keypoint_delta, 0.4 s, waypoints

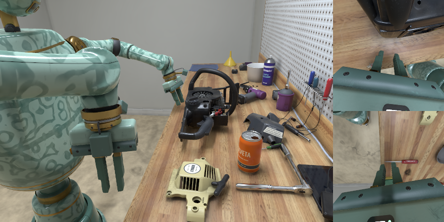R -122 294 329, 2 98 -18, 100 -1 7, 17. L 43 424 1056, 32 93 -16, -56 5 -83, 27. Camera 475, -3 41 91, 100 6 0

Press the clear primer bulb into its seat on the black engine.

L514495521452513533481507500
